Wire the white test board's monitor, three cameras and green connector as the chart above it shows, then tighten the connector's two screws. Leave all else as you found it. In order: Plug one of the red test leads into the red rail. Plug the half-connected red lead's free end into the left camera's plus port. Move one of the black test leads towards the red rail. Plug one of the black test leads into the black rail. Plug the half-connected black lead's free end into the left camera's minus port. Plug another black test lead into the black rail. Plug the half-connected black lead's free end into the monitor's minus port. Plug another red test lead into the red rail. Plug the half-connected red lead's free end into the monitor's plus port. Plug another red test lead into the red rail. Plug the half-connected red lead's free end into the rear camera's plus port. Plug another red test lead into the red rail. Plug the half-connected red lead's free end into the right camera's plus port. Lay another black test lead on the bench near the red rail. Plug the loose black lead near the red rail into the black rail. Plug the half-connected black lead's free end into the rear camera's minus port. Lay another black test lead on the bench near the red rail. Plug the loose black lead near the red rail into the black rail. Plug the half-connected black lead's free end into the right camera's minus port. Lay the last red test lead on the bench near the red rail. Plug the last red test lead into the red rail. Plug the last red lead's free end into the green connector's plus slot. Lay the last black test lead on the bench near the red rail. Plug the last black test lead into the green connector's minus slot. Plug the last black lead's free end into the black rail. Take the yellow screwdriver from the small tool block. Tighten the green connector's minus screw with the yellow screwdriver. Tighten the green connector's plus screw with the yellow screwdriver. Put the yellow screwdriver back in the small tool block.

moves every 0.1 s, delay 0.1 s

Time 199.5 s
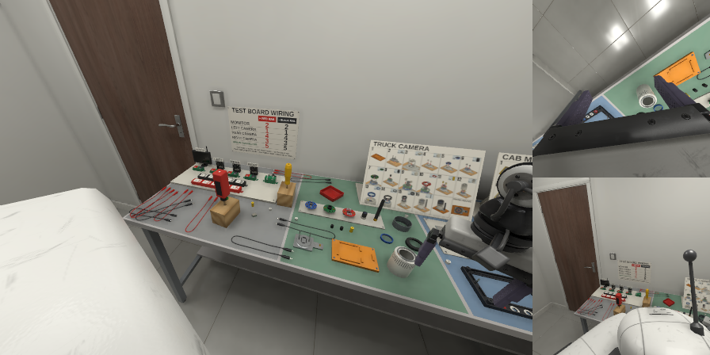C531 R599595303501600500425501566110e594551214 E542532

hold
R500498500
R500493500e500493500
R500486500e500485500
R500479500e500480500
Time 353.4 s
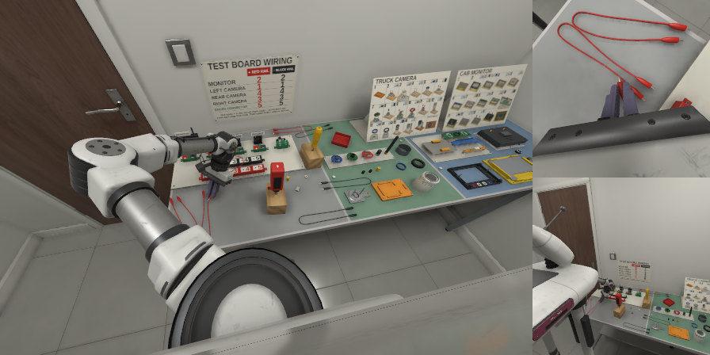C552 R447656350467584458414491550008e429563305 E489552

R500446500511499492500
R500443501513499491500e482479457
R501442501514499491500e482486455
R499444502514499491500e482497457
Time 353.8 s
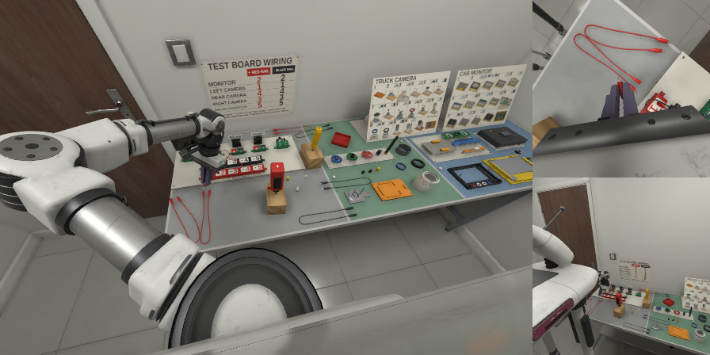C552 R447633350476593472413492548008e423550289 E489552

R492450511517498489500e483505459
R484462521520498487500
R475484533522498487500
R468505542523498488500
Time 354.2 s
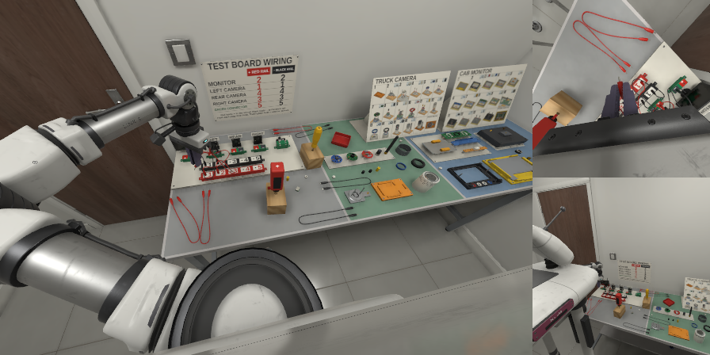C552 R442610356495600501410495544008e414553269 E489552

R464517546523498488500e488542486
R464521546523498489500e491544490
R465522545523497489500e494547494
R465523545523497489500e497549499
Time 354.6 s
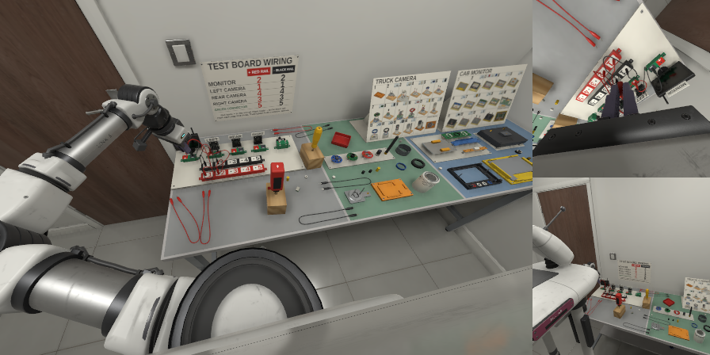C552 R429616373510595530409497541008e411567266 E489552

R465524546523497490500
R466524545522497490500
R468526543522497491500
R472532538522497492500e515552513
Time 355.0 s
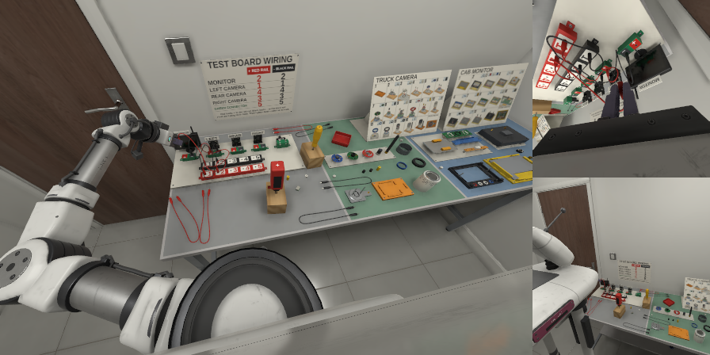C552 R414623392523577560407499536008e411587268 E489552

R483538523516497494500e515545506
R494542508510498496500e513537499
R500537501
R501527500
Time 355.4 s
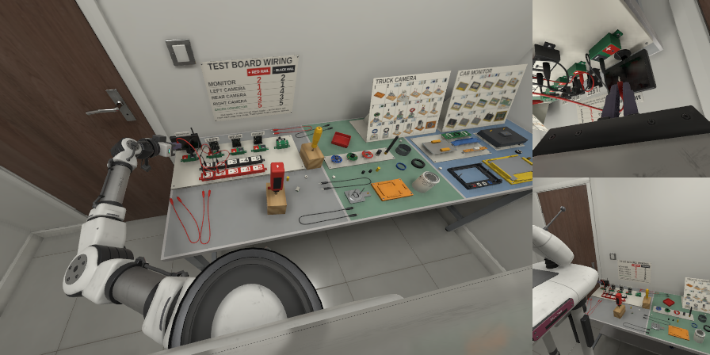C552 R406639403527558577406500533008e417608271 E489552

R501515500500499500500
R501506500
hold
hold
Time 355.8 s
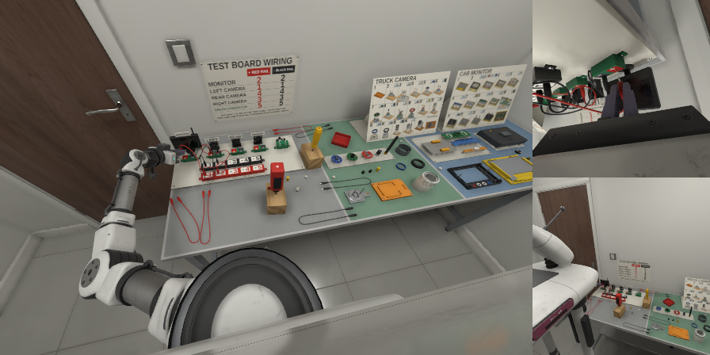C552 R406647403526556578405500532008e419613271 E489552

R501504500
R501507499
R501507499
R500505500
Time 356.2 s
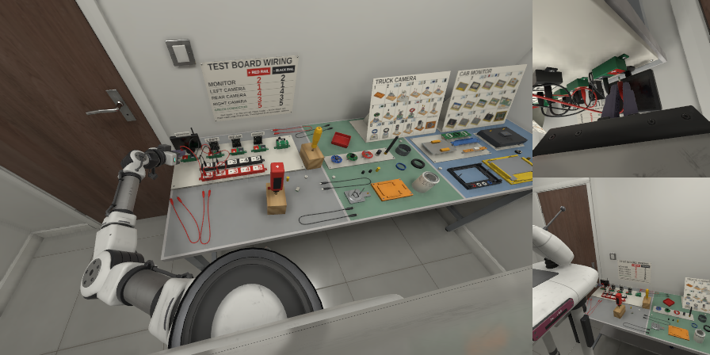C552 R406648402526556578405500532008e419613271 E489552

R500505500
R500504500
R500503500
hold
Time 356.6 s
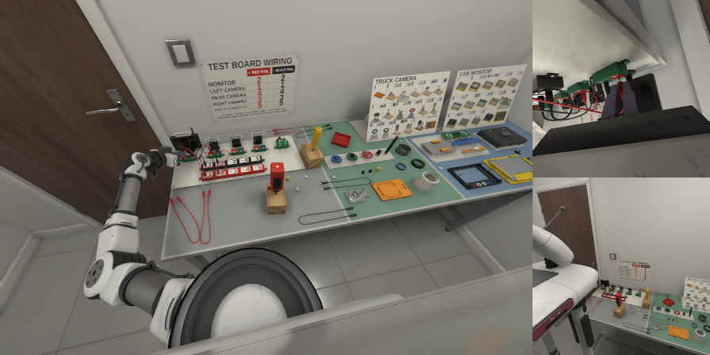C552 R406650402526556578405500532008e420615271 E489552

hold
R500503500
R500505500
R500506500
R500507500
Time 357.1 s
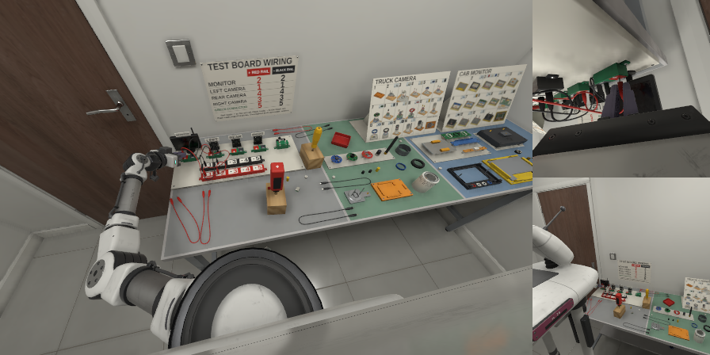C552 R406650402526556579405500532008e420615271 E489552

R500507500
R500508500
R500509500
R500510500
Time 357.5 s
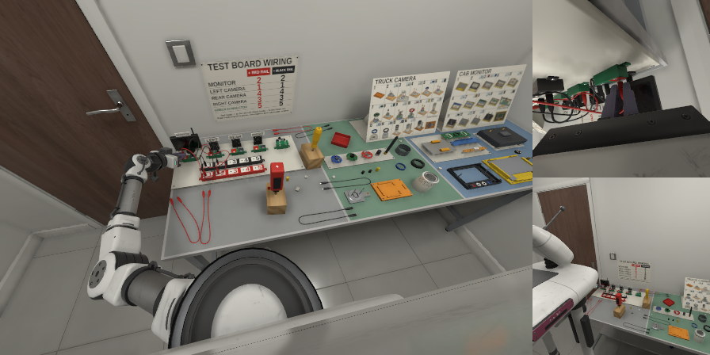C552 R406651403526555579405500532008e420616271 E489552

hold
R500510501
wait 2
R500511500
R500512500
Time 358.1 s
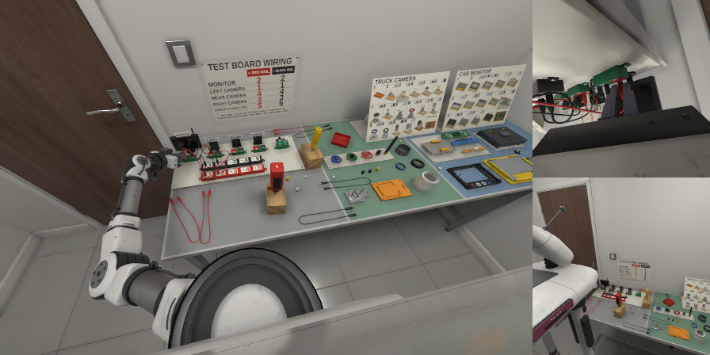C552 R405651403527555579405500532008e421616271 E489552

R500513500
R500511500
hold
hold
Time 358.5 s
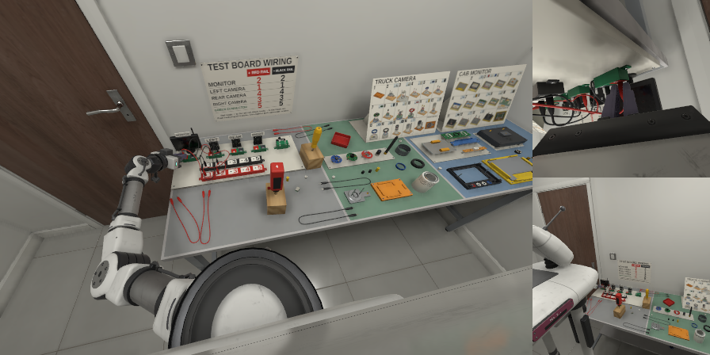C552 R405652403526555580405499532008e421617271 E489552

R500504500
R500499500e495491501
R500497500
hold
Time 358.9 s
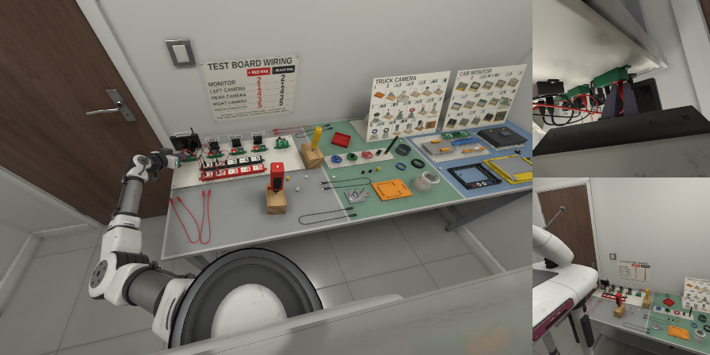C552 R406652402526556578405500532008e420615271 E489552

hold
R500498500500500500511
hold
R500499500
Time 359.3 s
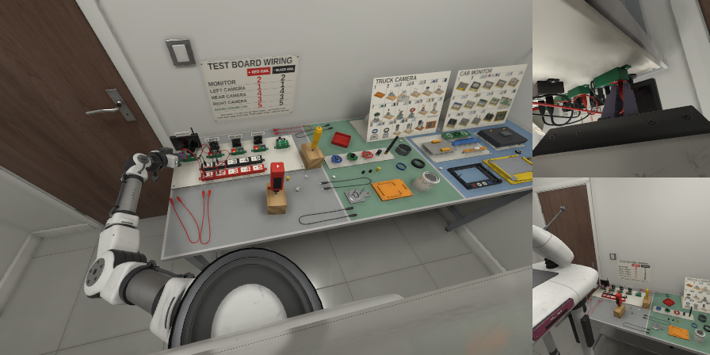C552 R406652402526557578405500532008e420614271 E489552

hold
hold
hold
hold
